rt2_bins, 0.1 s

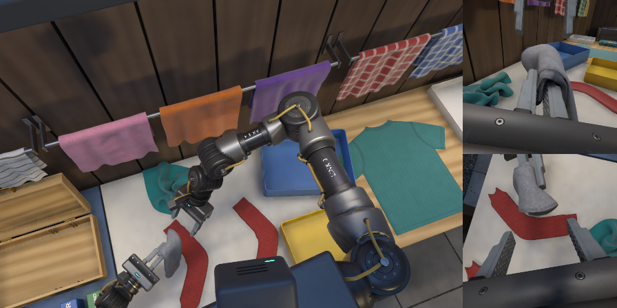R 389 48 245, -22 48 -85, 91 42 0, 70. L 354 132 193, 42 -91 0, -90 -41 -16, 10. Camera 111 17 1284, 38 -17 -91, -39 -92 0

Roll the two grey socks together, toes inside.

0 128 128 128 128 128 128 93 128 128 128 117 153 127 242
